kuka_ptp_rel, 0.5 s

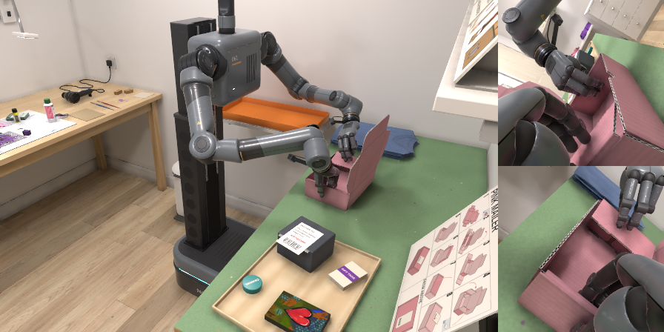R joints 24 34 -23 95 72 -80 -55, 545 -152 41, 2 0 -100, 8 100 0, 4, tips 15 38 123, 25 59 122, 6 58 122, -14 43 55. L joints 18 39 -28 110 75 -50 -64, 559 65 87, 43 -28 -86, 1 95 -30, 35, tips 16 -20 124, 26 -70 125, 6 -71 124, -13 -40 66. Torso joints 676. Base. Camera 907 -1201 741, -47 74 -49, 84 54 1

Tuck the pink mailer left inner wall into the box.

R: PTP_REL {A1 -0.01, A2 0.01, A3 0.02, A4 -0.04, A5 0.04, A6 0.01, A7 -0.06}
R: GRIP(0.1)
L: PTP_REL {A1 -1.69, A2 -3.00, A3 8.27, A4 -7.92, A5 22.04, A6 -4.06, A7 -13.92}
L: GRIP(30.6)
